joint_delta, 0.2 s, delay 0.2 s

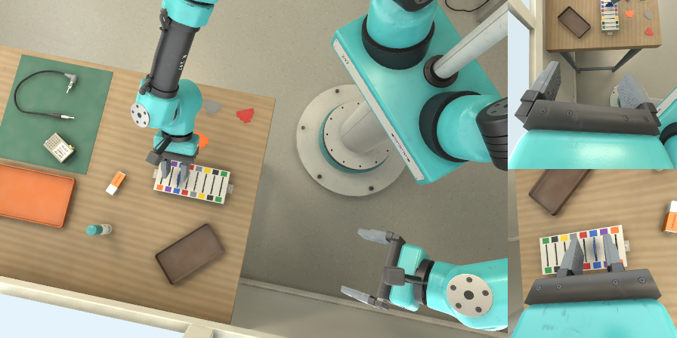R joints -2 47 93 69 19 64, 701 -97 74, 50 58 -65, 76 -65 0, 34. L joints 2 0 125 44 26 81, 465 254 299, 57 -53 -63, -76 -63 -15, 94. Camera 586 95 972, -6 -12 -99, -87 49 0

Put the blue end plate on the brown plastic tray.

R505534480542501451500
